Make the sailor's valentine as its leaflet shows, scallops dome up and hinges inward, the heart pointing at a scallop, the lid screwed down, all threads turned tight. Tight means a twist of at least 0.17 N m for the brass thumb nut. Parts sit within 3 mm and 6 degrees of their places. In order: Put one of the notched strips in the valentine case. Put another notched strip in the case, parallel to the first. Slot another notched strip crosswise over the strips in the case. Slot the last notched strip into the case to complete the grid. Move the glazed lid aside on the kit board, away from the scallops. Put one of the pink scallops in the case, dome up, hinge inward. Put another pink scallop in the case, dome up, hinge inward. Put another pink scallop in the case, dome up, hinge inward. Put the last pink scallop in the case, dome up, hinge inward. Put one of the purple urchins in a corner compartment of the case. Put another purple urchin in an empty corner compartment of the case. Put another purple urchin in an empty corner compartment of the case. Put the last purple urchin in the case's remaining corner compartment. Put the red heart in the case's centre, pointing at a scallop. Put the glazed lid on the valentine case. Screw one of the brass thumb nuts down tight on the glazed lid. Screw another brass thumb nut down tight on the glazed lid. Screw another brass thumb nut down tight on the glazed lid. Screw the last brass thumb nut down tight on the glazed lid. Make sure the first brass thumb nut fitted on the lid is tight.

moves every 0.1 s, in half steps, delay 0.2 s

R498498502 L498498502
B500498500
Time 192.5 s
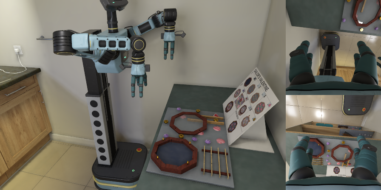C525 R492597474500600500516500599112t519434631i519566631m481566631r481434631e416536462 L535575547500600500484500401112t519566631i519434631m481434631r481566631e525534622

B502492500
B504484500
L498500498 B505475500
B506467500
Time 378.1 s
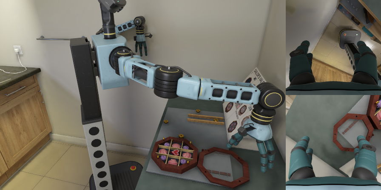C525 R585621380489599494453500588112t518434631i519566631m481566631r481434631e517561403 L492590621500600500530500405112t519566631i519434631m481434631r481566631e423560637

B490459428
B489456423
B489454420
B489454419
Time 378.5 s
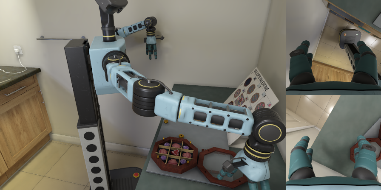C525 R561622342488599496469500595112t518434631i519566631m481566631r481434631e498561377 L512590595500600500513500401112t519566631i519434631m481434631r481566631e446560624

B489454420
B489456423
B490460429
B491464437
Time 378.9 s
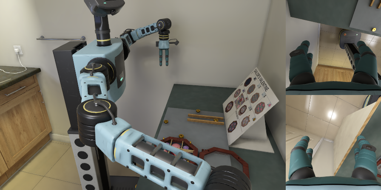C525 R520622299488599499491500600112t518434631i519566631m481566631r481434631e466561348 L530589557500600500490500401112t519566631i519434631m481434631r481566631e472560601

B493469446
B495475457
B496483469
B498490483
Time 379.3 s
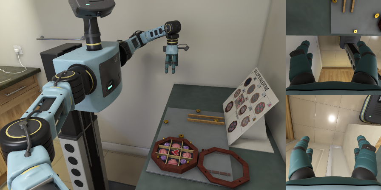C525 R479622273488599502510500600112t518434631i519566631m481566631r481434631e436561331 L537589524500600500471500404112t519566631i519434631m481434631r481566631e489560578

hold
hold
hold
hold
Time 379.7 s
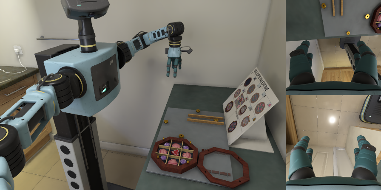C525 R466622266488599502516500599112t518434631i519566631m481566631r481434631e426561327 L538589513500600500466500406112t519566631i519434631m481434631r481566631e494560570

hold
hold
hold
hold
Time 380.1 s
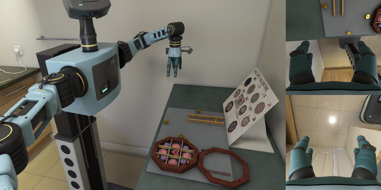C525 R466622267488599502516500599112t518434631i519566631m481566631r481434631e427561327 L539590514500600500466500406112t519566631i519434631m481434631r481566631e494560571

hold
R498506502e502510500 L498508502e502508500
R498524502e502524500 L498524502e502524500
R498544502e502542500 L498544502e500540500
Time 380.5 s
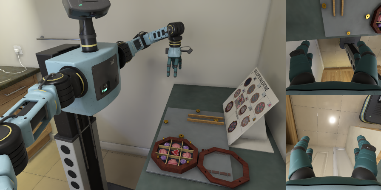C525 R466622267488599502516500599112t518434631i519566631m481566631r481434631e427561327 L539590514500600500466500406112t519566631i519434631m481434631r481566631e494560571

R498556502e502550500 L498556502e498550500
R500558502e502554500 L498560502e498552500
R498554502e502552500 L498556502e500552500
R498542502e502550500 L498546502e502550500
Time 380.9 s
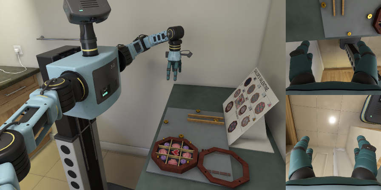C525 R466628267488599502516500599112t518434631i519566631m481566631r481434631e427567327 L539596514500600500466500406112t519566631i519434631m481434631r481566631e494565571

R498526502e500538500 L498528502e506538497
hold
L498502502
hold
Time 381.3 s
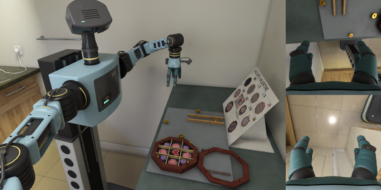C525 R466636267488599502516500599112t518434631i519566631m481566631r481434631e427576327 L539604514500600500466500406112t519566631i519434631m481434631r481566631e494574571

hold
hold
R514494519500494498500 L505500487498494502500t500497501i500502501m500503501r500497501
R532488539499488494500 L513500473498486504500t500490503i500515504m500515504r500485504
R555484565499480490500 L520504460499480506500t500496500i500504500m500504500r500496500
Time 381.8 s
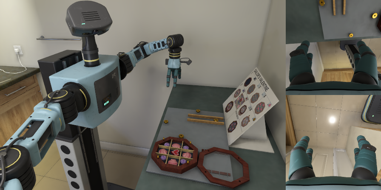C525 R466637267488599502516500599112t518434631i519566631m481566631r481434631e427576327 L539604514500600500466500406112t519566631i519434631m481434631r481566631e494575571

R573486583499474488500 L524508453497476506500t500491502i500514503m500514503r500486503
R582488596499470486500 L525512447497472508500t500478502i500534501m500534501r500466501
R587490602501468486500 L526512443495470509500t500497501i500504501m500504501r500495501
R589492606503466486500 L530516437495468509500t500510497i500486496m500486496r500514496
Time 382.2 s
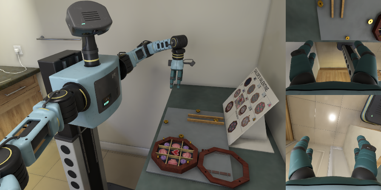C525 R474635276492600500506500600112t518434631i519566631m481566631r481434631e422576327 L542605508497600499476499403099t519558633i519443633m481443633r481557633e500572568

R589494606505466485500 L533520432495466509500
R589496606505466485500 L535524428495464509500
R589496604504466483500 L535526426495462511500
R589496606506466483500 L537528424495460511500
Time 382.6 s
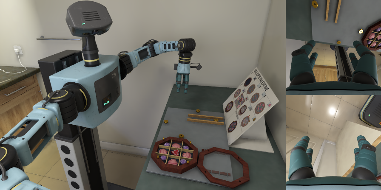C525 R489634293500600499486501599112t518434631i519566631m481566631r481434631e420576327 L547608497491600496494495400098t519558632i519444633m481444633r481556633e510570561

R589496606507466485500 L536530422495460511500
R589498606507466485500e550496497 L538532420495458511500e533500465
R589498604507464485500 L540534418493458511500
R589498604509464485500 L540536416493458511500
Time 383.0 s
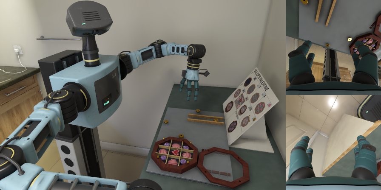C525 R505633311508600502467501594112t518434631i519566631m481566631r481434631e425576327 L554613484485599491518494402105t519561631i519439631m481439631r481561631e520569552

R589498604509466485500 L540536416495458511500
R589502604511466487500 L540538416495458511500
R589502604511466487500 L540540418495456511500
R589504604511466487500e582502514 L540542418493458511500
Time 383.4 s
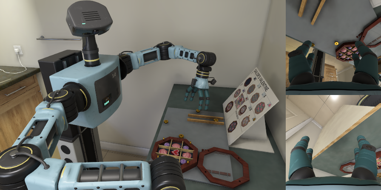C525 R520633329515599509448500585112t518434631i519566631m481566631r481434631e435576327 L561619469481597484542494409106t519561631i519439631m481439631r481561631e528569541

R589504606511466487500 L538542420493458509500
R591504604511466487500 L536542422493458509500
R591506604511464487500 L537540424495460509500
R591510604513464487500 L535540426495462509500
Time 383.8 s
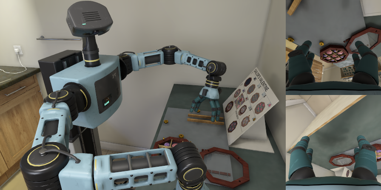C525 R535634347519597518432499573112t518434631i519566631m481566631r481434631e448577329 L569626455479595477564496423106t519561631i519439631m481439631r481561631e534572529

R590514602513466489500 L535542428495464509500
R590516602513466489500 L531542433495464509500
R586522600513466491500 L530542437495466509500
R582528594511468491500 L526538441495468507500
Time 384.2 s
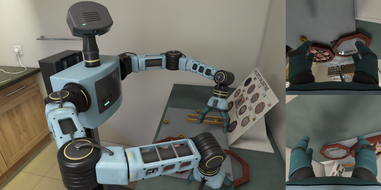C525 R551635365520594529418499557112t518434631i519566631m481566631r481434631e464579336 L575633442479593470580498440106t519561631i519439631m481439631r481561631e537576517

R573536583511472493500 L525538445496472504500
R554542563512480495500 L521536452496474504500
R536542541512488499500 L518534458496478504500
R516530521508494501500 L511522473498484502500
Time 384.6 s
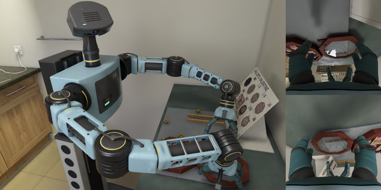C525 R565640382516590539408499540112t518434631i519566631m481566631r481434631e480584350 L581640431480591464590502456106t519561631i519439631m481439631r481561631e538581505

hold
R498504504
L496500502
hold
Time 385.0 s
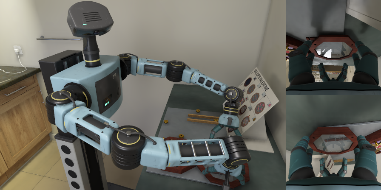C525 R570646387513588546406496534112t518434631i519566631m481566631r481434631e486588359 L584645425481590461594504465106t519561631i519439631m481439631r481561631e537584497

hold
R496508498 L496508500
R494518499 L496518500498500500500
R494528499 L494526501
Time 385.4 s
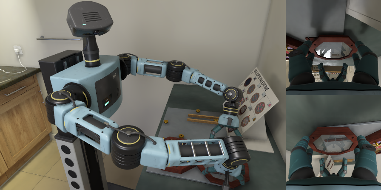C525 R570646387513588545406496534112t518434631i519566631m481566631r481434631e486588359 L584645425482590461594504465106t519561631i519439631m481439631r481561631e537584498

R496530500 L496530502
R498526500 L496526502
R498520502 L496522500
R499512506 L494514497
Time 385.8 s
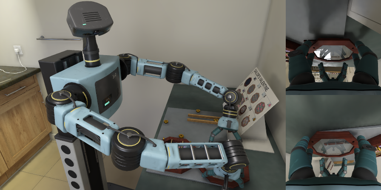C525 R569650387513588545406496535112t518434631i519566631m481566631r481434631e486590359 L584649425482590460594504465106t519561631i519439631m481439631r481561631e537586497

R499506510 L493508493
R499502512 L493502493
R501500510 L493500493
R501498510 L493498493
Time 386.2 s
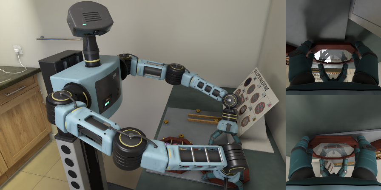C525 R570653388513588545406496534112t518434631i519566631m481566631r481434631e486591361 L583653424482590460594503465106t519561631i519439631m481439631r481561631e536588496

R501498512 L493498491
R501498512 L493498491
R501498512 L491498491
Ri500499500 Li500501500
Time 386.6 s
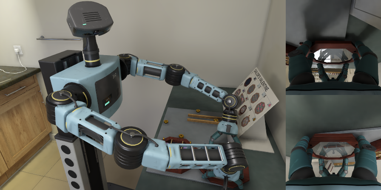C525 R570653389513588545406496535112t519433631i519566631m481566631r481434631e487591362 L583653423482590460594503465106t519561631i519439631m481439631r481561631e536588494

Rt500502501
R497498506500500498500i500497501 Li500503501
Rt499503501i500496501
Ri500495501 Lt499498500i500504501
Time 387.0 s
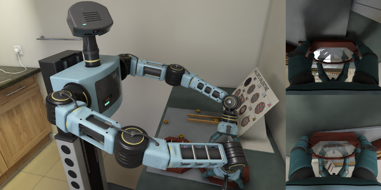C525 R571653390513588545406496535112t519432630i519569630m481566631r481434631e488591363 L583653422482590460594503465109t519562631i519437630m481439631r481561631e536588494

Ri500495502
Rt499504501i500494502 Lt499498501i500505501
hold
R498494504t498504502i500493503 L496494498t499497501i500506502
R500488504t498505502i500493503 L498490498498500498500
R500480504498500498500i500492503 L498482496i500506502
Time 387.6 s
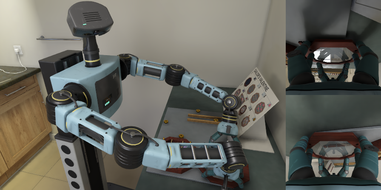C525 R571653390514588545406497535112t519433630i519569630m481566631r481434631e487591362 L583653422482590460594504465109t519563631i519437630m481439631r481561631e536588494

R498474504i500492503 L498476498496500496500t498496501
R497468506498500496500t499505502 L496468498i500507502
R497462506498498496500t499506502i500491503 L494466499496500496500
R497460506t499506503i500491504 L492462499496500498500
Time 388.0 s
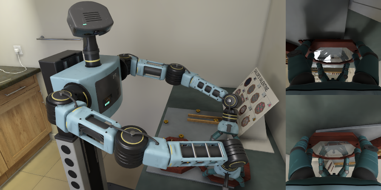C525 R571651390514589544406498535112t518433630i519568630m481566631r481434631e487590362 L583651422483590460594502465109t519562631i519437630m481439631r481561631e536587495

R495460507i500490504 L492462499t499496502i500508503
R487466509 L484466502
R477470514t499507502i500490504 L474470505t500495502
R462476520500498500500i500489504 L459474510498500500500i500508502e506480542
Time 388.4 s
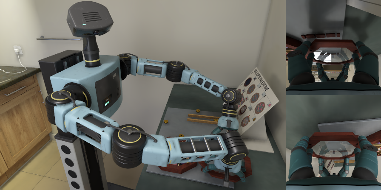C525 R571645390516589542406500535112t518433631i519568630m481566631r481434631e486587359 L583645422485589458594500466109t518562631i519437631m481439631r481561631e537584498

R446480525500496500500 L443478518498498500500t500496501i500506501m500502500r500498500
R431484533 L426484525t500494502i500511503m500509502r500491502
R419488536502494500500t499508503i500488504 L413488531498496502500t500490502i500517504m500515503r500484503
R412490541 L403490534498496502500i500518504m500514503r500485503
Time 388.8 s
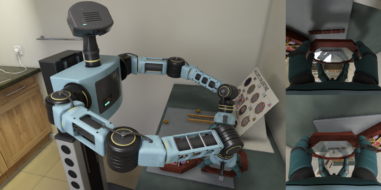C525 R566641392516589542406500535112t519433631i519568631m481566631r481434631e482585353 L578641424485589458594500466109t519562631i519437631m481439631r481561631e538581506

R406494542502494500500i500487504e449492455 L397492536500496502500t499493502i500514503m500507501r500494501
R402496544502494502500 L393496537500496502500t499496501i500510503m500498500r500502500
R402498544502492502500 L393498537500496502500t499497501i501508502m500494499r500507499
R406500542i500487504 L397500534498496502500t499498501i501506502m500492499r500508499
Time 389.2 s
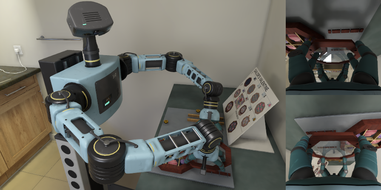C525 R552639397515589542405501532112t519433631i519568631m481566631r481434631e473584343 L563640429487589457595499469107t519561631i519438631m481453634r481546634e536578521

R409500539502494502500t499509503i500486504 L403500534498496502500i501505502m500493499r500507499
R419502536502494502500 L414502529t499498501i501504502m500494499r500505499
R431504533i500486504 L426504525500498502500t499495501i501508502m500501500r500499500
R448508525 L443506518500498502500t499492502i501515503m500509501r500492501
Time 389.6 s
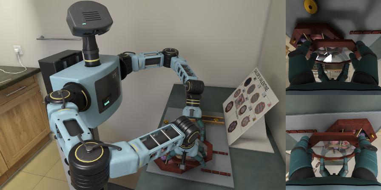C525 R536639403514589543404501530112t519433631i519567631m481566631r481434631e465583337 L546640436488589457596499471109t519562631i519437631m481446633r481554633e533576532

R464508520i500485504 L459508510t499487503i501524504m500517502r500483502
R479506512t498510503 L476504504i501522504r500487502
R491502509502498500500 L488502499498500502500t499491502i501516503m500503500r500497500
Lt499494501i502511502m500494499r500506499
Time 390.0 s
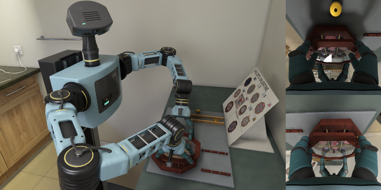C525 R526640407513589543404500528112t519433631i519567630m481566631r481434631e460583335 L535641439488590457596500473107t519561631i519438631m481452634r481548634e531576537

Ri500484505 Lt499496501i502508502m500490499r500510499
R497500506 Lt499497501i502507502m500490499r500510499
Lt499498501i502505502m500491499r500509499
R497504506t498510504i500483506 L496500498t499498501i502504501m500493498r500507498
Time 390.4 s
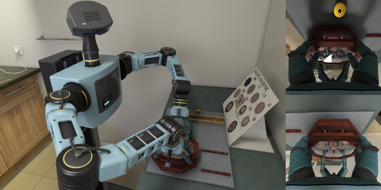C525 R525641407513589543404500527112t519433631i519567630m481566631r481434631e460583334 L534641440488589457596500473108t519562631i519438631m481453634r481548634e530576538

R497506508 L496504498t499497501i502506502m500497499r500502499
R499508508t499511504 L496506498t499493502i502512503m500505501r500495501
R499506506i500483505 L496508498t499490503i502516504m500510502r500490502
R499506506 L498506496t499491502i502514503m500508501r500492501
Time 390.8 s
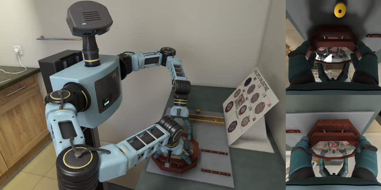C525 R525641407512589543404500527112t518433631i519567631m481566631r481434631e460584335 L534642440488589457596500473109t519563631i519437631m481444633r481556633e530576538

R499506506i500482505 L498506496t499492502i502513503m500504500r500496500
R499506506t498511503 L498506496t499493502i502511503m500499500r500501500
R499506506i500482505 L496506496t499495501i502508502m500495499r500505499
Rt498512503 Lt499497501i502506502m500493499r500507499
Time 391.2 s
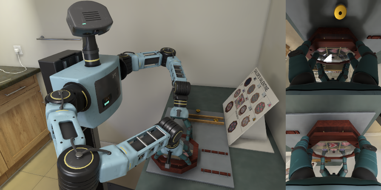C525 R525643407512589543404500527112t519433631i519567631m481566631r481434631e460584335 L534643440488589457596500473108t519562631i519438631m481453634r481548634e530577538

Ri500481505 Lt499498501i502505502m500493499r500507499
Li502504501m500494499r500506499
Li502506501m500497499r500503499
Ri500480505 Lt499493502i502511503m500504501r500496501
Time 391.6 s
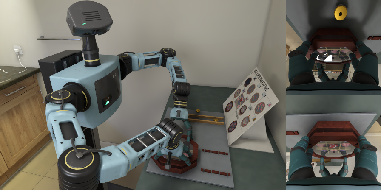C525 R525644407512589543404500527112t518434631i519567631m481566631r481434631e460585335 L534644440488589457596500473109t519563631i519437631m481447633r481554633e530577538

R499500506 Lt499489503i502518504m500512502r500488502
R499502506t499512504 L498502496t499487503i502520504m500514502r500486502
R499506506i500480505 L498504496t499488503i502518504m500509501r500491501
R497510506 L498508496t499491502i502515503m500502500r500498500
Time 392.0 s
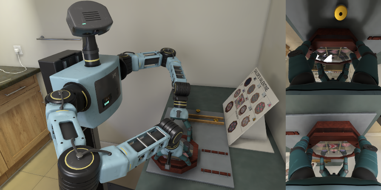C525 R525644407512589543404500527112t518434631i519567631m481566631r481434631e460585335 L534644440488589457596500473108t519562631i519438631m481448634r481552634e530577538

R499510506i500479505 L496510496t498494501i502511502m500495499r500505499
R499510506 L496510496t498496501i503508502m500491499r500508499
R499508506t498513505 L496508496t499497501i503507502m500490499r500509499
R499508506i500479506 L496508496t499497501i502505502m500492499r500508499
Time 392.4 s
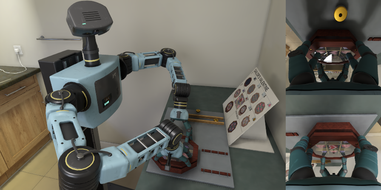C525 R525645407512589543404500527112t519433631i519567631m481566631r481434631e460585335 L534645440488589457596500473108t519562631i519438631m481456634r481544634e530578538

R499506506 L496506496t499497501i502504502m500494499r500507499
R499506506 L498504496t499496501i502507502m500499499r500502499
L498502496t499492502i502513503m500506501r500494501
R499502506 Lt499489503i502518504m500511502r500489502
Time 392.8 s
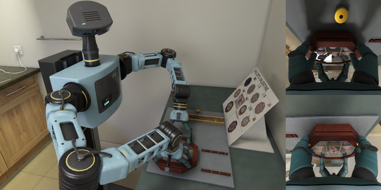C525 R525647407512589543404500527112t519433631i519567631m481566631r481434631e460586335 L534647440488589457596500473110t519563631i519437631m481445633r481555633e530579537

L496500496t499491502i502516503m500508501r500492501
Rt498514504 Lt499494502i502512503m500501500r500499500
Ri500479506 Lt499496501i502509502m500495499r500505499
Lt499497501i502507502m500493499r500507499
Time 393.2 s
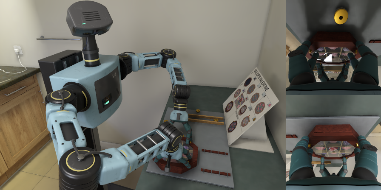C525 R525647407513589543404500527112t518433631i519567631m481566631r481434631e460586335 L534647440488589457596500473108t519562631i519438631m481453634r481548634e530579537

R498500504t499514503i500478506 Lt499497501i502505501m500492498r500508498
R498500502 L498500500t499498501i502504502m500493499
R496500496 L498500504i502504502m500496499r500504499
R495500494 L501498508t499497501i502505502
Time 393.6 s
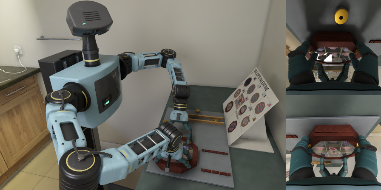C525 R525647407513589543404500527112t518434631i519567631m481566631r481434631e460586335 L534647440488589457596500473109t519563631i519437631m481447633r481553633e530579537

R495498492i500479505 L501498510t500494502i502511503m500505501r500495501
R496496496t499509503i500482504 L501496512t500490502i502516503m500511502r500489502
R498492498t499507503i500484503 L501492510t500490502i502516503m500512502r500488502
R498486500t499505502i500487502 L501484506i502512502m500508501r500492501
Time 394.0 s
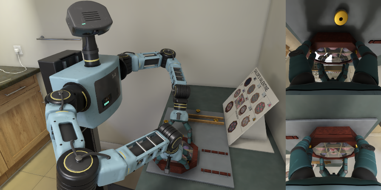C525 R525647406512589544404500527106t518439632i519561633m481566631r481434631e459586334 L534647441488589457596500473107t518561632i519439632m481444633r481556632e530579538

R498478500t500504502i500489502 L498478502t500496500i502506500m500501499r500499499e500484502
R498468496t500504501i500491502 L498468504t500499500i502502500m500496499r500504499
R495462494t500502501i500493501 L501462508t499500500i502500500m500494499r500507499
R495468494t500501500i500495501 L501468508t499499500i502500500m500495499r500505499
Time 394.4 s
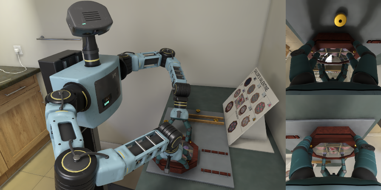C525 R524645405512589544404500527103t518439633i519558634m481566631r481434631e458585334 L535645442487589456596500473094t519556632i519446633m481454634r481545634e529578540

Rt500498499i500498500 Lt500503500i500497500m500492499r500508499
Rt500494498i500507498 Lt501505499i500493498m500489498r500510498
Rt500494498i500511497 Lt501505499
Ri500510497
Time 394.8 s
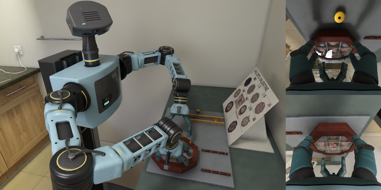C525 R524640404513589544404500527097t518440633i519554634m481566631r481434631e457584333 L535640443488589456596500473095t518556632i519445633m481448633r481552633e528575541

Ri500507498
hold
Lr500501500
hold
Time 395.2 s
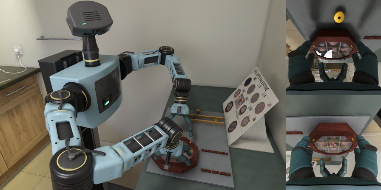C525 R524640404512589544404500527112t518435631i519564631m481566631r481434631e457584333 L535640443487589456596500473105t519561631i519439631m481439631r481560631e528575541

hold
R496492500t500511500i500488500m500488500r500512500e502490500 L500470524502514496500
R496482500 L503442548505530489500
R496474500t500510500i500489500m500489500r500512500 L505418574507548485500
R498470504t500510499i500489499m500490499r500511499 L505414588508558483500
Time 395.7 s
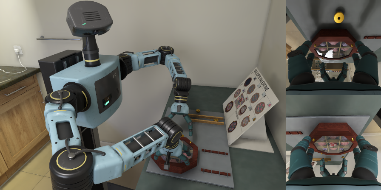C525 R524640404512589544404500527103t518441632i519560632m481560632r481440631e457583333 L535638445487589457595499469106t519561631i519439631m481439631r481561631e528575542

R501470512498498500500t500510500i500489500m500489500r500511500 L506414600510566481500
R506472521496494502500t500511500i500489500m500489500r500512500 L507418608512574479500
R512478539492492503500t500511500i500488500m500488500r500512500 L506422616514580479500
R518484557488488503500t500511500i500488500m500489500r500512500 L506426622514582479500
